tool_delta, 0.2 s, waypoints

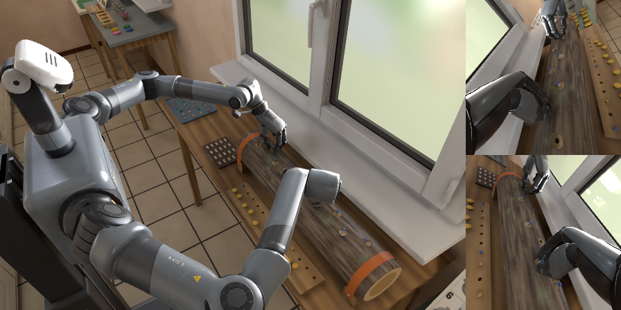R 175 772 619, 4 100 2, 26 -3 97, 9, tips 16 34 124, 25 59 125, 6 60 124, -13 40 67. L 67 771 882, -4 100 -2, -87 -2 50, 10, tips 16 -34 124, 25 -60 125, 6 -60 125, -13 -41 64. Base. Camera 1802, -6 67 74, 100 10 0

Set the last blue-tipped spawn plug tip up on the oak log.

R500500500500500500502t500500500i500501500m500500500r500499499 L500500500500500500501t500500500i500500500m500498500r500500502 B500500500
